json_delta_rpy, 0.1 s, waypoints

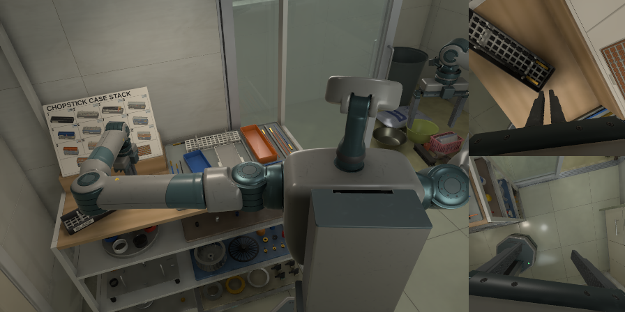R 469 -377 278, 0 0 -100, 0 -100 0, 128. L 374 737 65, 0 1 -100, 100 -4 0, 13. Base. Camera -570 186 951, 78 11 -61, 8 -99 -7

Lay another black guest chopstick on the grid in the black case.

{"right": {"position": {"x": -0.4, "y": 0.0, "z": 0.4}, "rotation": {"roll": 0.1, "pitch": -0.1, "yaw": 0.0}}, "left": {"position": {"x": 81.2, "y": -93.9, "z": -0.6}, "rotation": {"roll": -0.4, "pitch": -0.1, "yaw": -38.0}, "grip": 0.09}, "base": {"forward": 0.3, "left": -0.6, "turn_left": -0.1}}
